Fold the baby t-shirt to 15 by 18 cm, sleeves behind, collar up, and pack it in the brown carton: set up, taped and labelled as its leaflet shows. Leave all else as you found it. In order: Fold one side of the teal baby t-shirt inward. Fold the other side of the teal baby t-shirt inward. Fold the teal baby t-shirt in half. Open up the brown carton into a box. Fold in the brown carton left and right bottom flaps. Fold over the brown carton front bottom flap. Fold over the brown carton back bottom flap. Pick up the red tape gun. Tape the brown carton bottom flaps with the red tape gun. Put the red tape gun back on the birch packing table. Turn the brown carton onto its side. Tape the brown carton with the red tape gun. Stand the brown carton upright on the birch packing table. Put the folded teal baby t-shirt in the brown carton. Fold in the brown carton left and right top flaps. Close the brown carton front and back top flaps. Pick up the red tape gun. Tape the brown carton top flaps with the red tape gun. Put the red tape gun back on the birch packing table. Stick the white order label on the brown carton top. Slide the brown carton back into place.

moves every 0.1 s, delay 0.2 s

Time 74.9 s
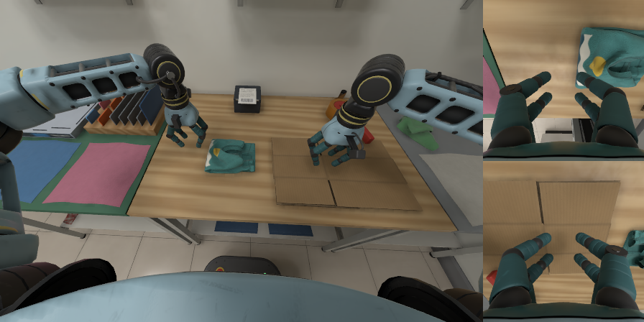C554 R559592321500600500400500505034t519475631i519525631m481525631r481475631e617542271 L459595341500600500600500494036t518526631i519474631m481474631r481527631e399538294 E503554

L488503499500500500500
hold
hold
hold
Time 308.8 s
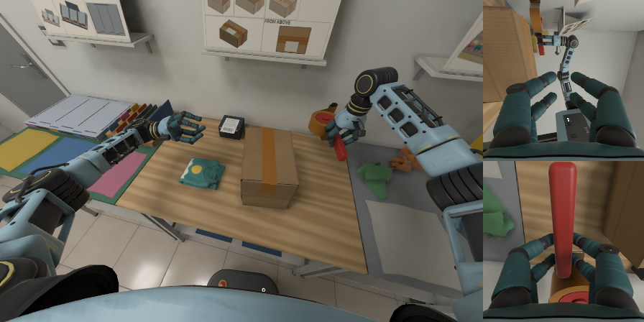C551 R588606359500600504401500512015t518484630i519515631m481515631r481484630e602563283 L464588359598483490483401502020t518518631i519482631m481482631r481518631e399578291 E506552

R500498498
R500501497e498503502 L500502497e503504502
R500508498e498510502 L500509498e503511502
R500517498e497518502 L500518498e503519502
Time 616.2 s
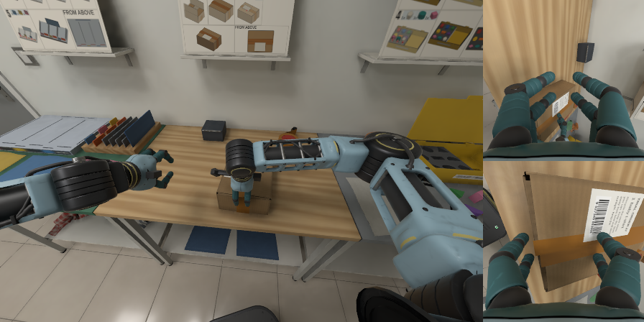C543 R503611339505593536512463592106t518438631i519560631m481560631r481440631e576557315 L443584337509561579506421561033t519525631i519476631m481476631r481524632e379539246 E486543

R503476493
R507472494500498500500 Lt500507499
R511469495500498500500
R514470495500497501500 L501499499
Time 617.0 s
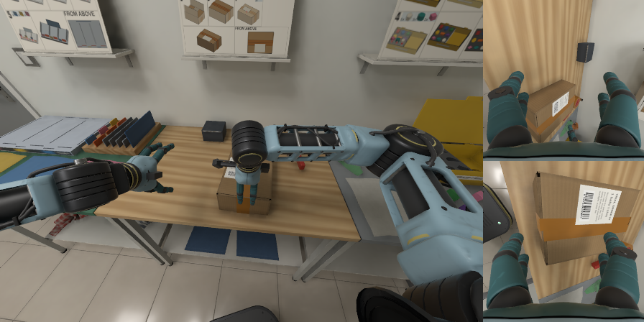C543 R506596335503593537509463592112t518434631i519566631m481566631r481434631e581552313 L443585337509561579506421561112t519566631i519434631m481434631r481566631e379539246 E486543

R525484496500488502500
R527485496500488502500
R529486496501488503500e537497474
R531487496501488503500e538497470
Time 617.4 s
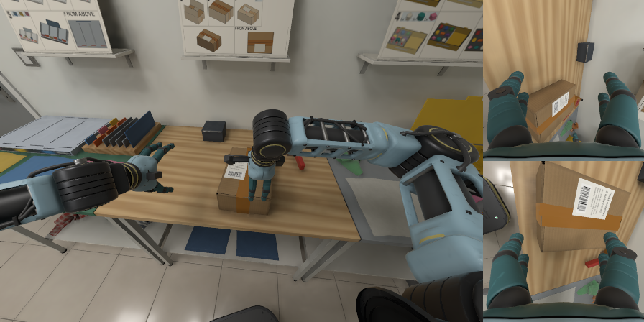C543 R513591334496593537499462593112t518434631i519566631m481566631r481434631e591550309 L443585337509561579506421561112t519566631i519434631m481434631r481566631e379539246 E486543

R533488495501488503500e538498466
R535488495500488503500e538500462
R537489495500487503500
R539490495500487503500
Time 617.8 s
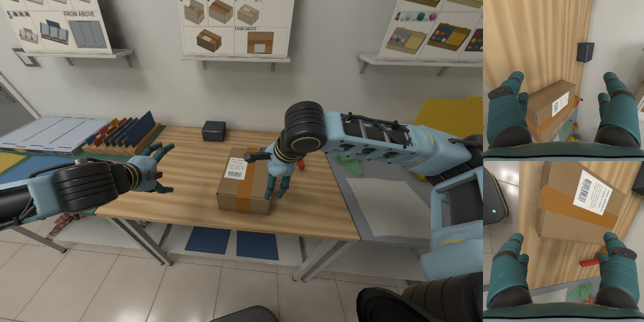C543 R522586333488592537488461591112t518434631i519566631m481566631r481434631e603550299 L443585337509561579506421561112t519566631i519434631m481434631r481566631e379539246 E486543

R541491495501488502500
R543492495501488502500
R543493495501488502500
R543494495500489502500
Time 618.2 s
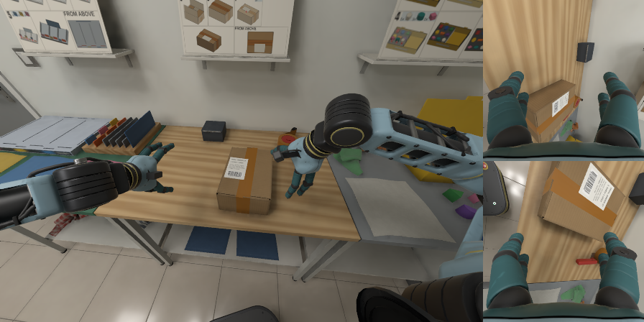C543 R534583331479591535476460588112t518434631i519566631m481566631r481434631e615550284 L443585337509561579506421561112t519566631i519434631m481434631r481566631e379539246 E486543

R541495495500490502500
R539497495500491502500
R536497496500491502500
R534498496500492501500
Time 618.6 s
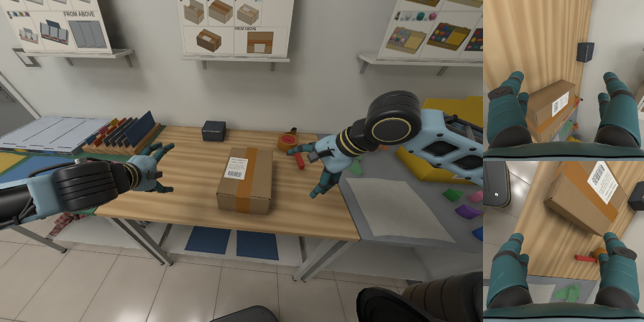C543 R548581330472590533466459584112t518434631i519566631m481566631r481434631e622551267 L443585337509561579506421561112t519566631i519434631m481434631r481566631e379539247 E486543

R531498496500493501500
R527499496501494501500
R523499496501495501500
R515500497
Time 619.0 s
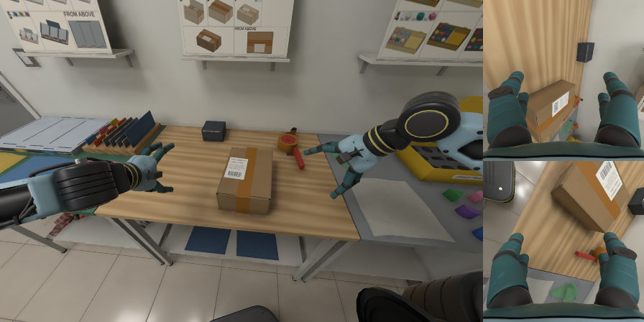C543 R560580329467590530459458581112t518434631i519566631m481566631r481434631e624551255 L443585337509561579506421561112t519566631i519434631m481434631r481566631e379539247 E486543

R508500498500498500500
hold
hold
R499499499
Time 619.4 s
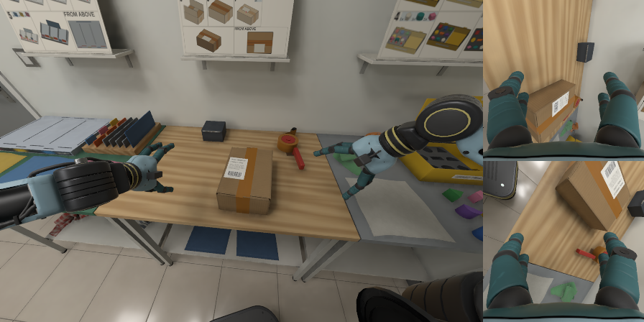C543 R566580328465589529456457578112t518434631i519566631m481566631r481434631e624552250 L443585337509561579506421561112t519566631i519434631m481434631r481566631e379539247 E486543

hold
hold
hold
R499499499 L499499498
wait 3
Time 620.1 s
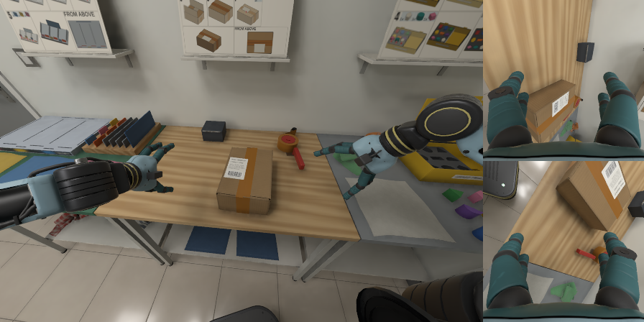C543 R566580328465589529455457578112t518434631i519566631m481566631r481434631e624552250 L443585337509561579506421561112t519566631i519434631m481434631r481566631e379539247 E486543

hold
hold
hold
hold
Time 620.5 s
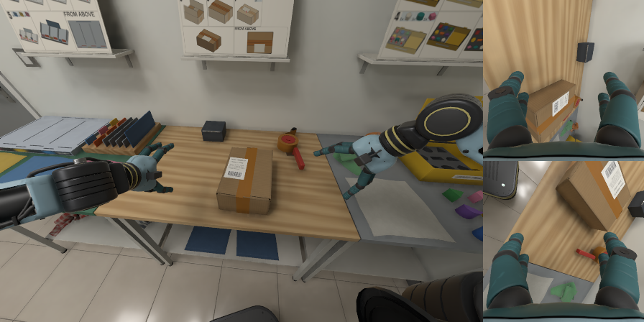C543 R565580328465589529455457578112t518434631i519566631m481566631r481434631e624552250 L443585337509561579506421561112t519566631i519434631m481434631r481566631e379539246 E486543

hold
hold
hold
hold
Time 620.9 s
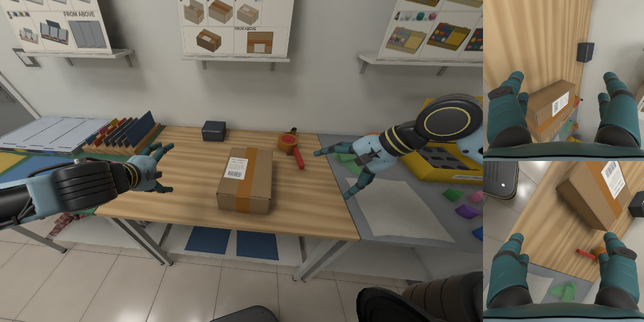C543 R565580328465589529455457578112t518434631i519566631m481566631r481434631e624552250 L443585337509561579506421561112t519566631i519434631m481434631r481566631e379539246 E486543

done
